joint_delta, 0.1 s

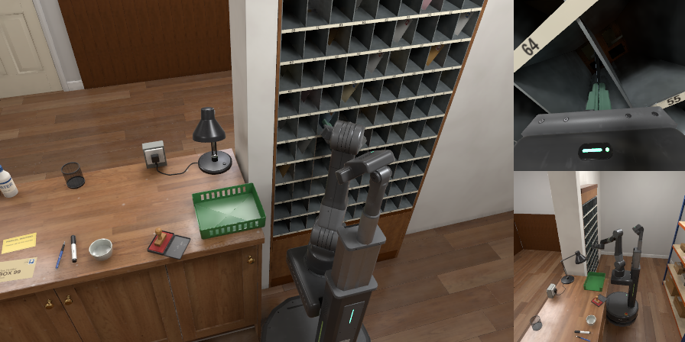R joints 38 14 105 121 46 -104, 559 -173 252, 100 0 0, 0 -89 -46, 0. Torso joints 421. Camera -921 558 1385, 72 -20 -66, -26 -96 0

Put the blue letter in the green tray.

R528470531475521516501
